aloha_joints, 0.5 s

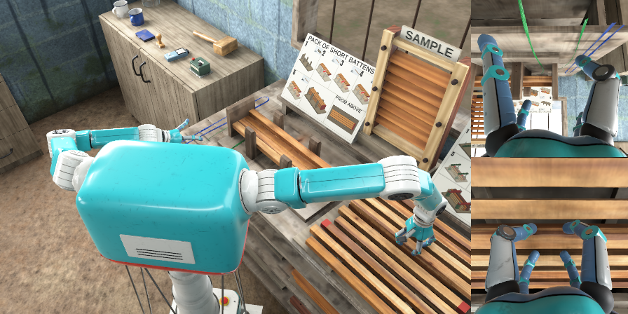R joints 20 110 -85 83 138 -36 -47, 157 -730 878, 0 1 -100, 100 3 0, 56, tips 0 -35 123, 35 0 123, 0 35 123, -35 0 123. L joints 50 49 -68 112 31 -41 -2, 496 94 932, 56 -53 -64, 16 82 -54, 100, tips 0 57 123, 90 0 114, 0 -57 123, -90 0 114. Torso joints 512. Base. Camera -686 -356 2093, 69 16 -71, 16 -98 -6
[0.872, 0.859, -1.190, 1.950, 0.545, -0.717, -0.031, 0.79, 0.000, 0.057, 0.123, 0.090, 0.000, 0.114, 0.000, -0.057, 0.123, -0.090, 0.000, 0.114, 0.352, 1.916, -1.477, 1.452, 2.406, -0.637, -0.827, 0.44, 0.000, -0.035, 0.123, 0.035, 0.000, 0.123, 0.000, 0.035, 0.123, -0.035, 0.000, 0.123, 0.512, 0.000, 0.000, 0.000]

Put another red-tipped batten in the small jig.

[0.872, 0.858, -1.190, 1.950, 0.544, -0.717, -0.030, 0.79, 0.000, 0.056, 0.123, 0.094, 0.000, 0.110, 0.000, -0.056, 0.123, -0.093, 0.000, 0.111, 0.339, 1.898, -1.485, 1.459, 2.402, -0.602, -0.822, 0.45, 0.000, -0.035, 0.123, 0.035, 0.000, 0.122, 0.000, 0.034, 0.123, -0.035, 0.000, 0.123, 0.512, 0.000, 0.000, 0.000]
